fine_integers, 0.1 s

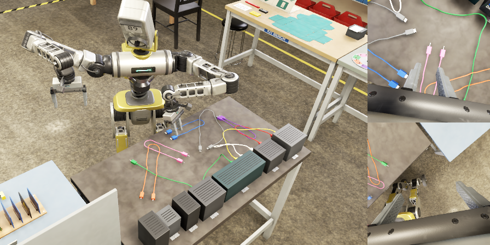R 320 -338 337, 0 0 -100, 0 -100 0, 110. L 343 137 144, 20 23 -95, 75 -66 0, 33. Base. Camera 1575 -195 1289, -73 21 -65, 22 97 8
32044,-33803,33690,31412,-23,6,11000,34258,13661,14354,-27132,-12339,-4320,3278,0,0,0

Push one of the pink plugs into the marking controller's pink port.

32041,-33799,33685,31414,-23,3,11000,34472,13849,13243,-27003,-12290,-4702,3279,21,9,-2
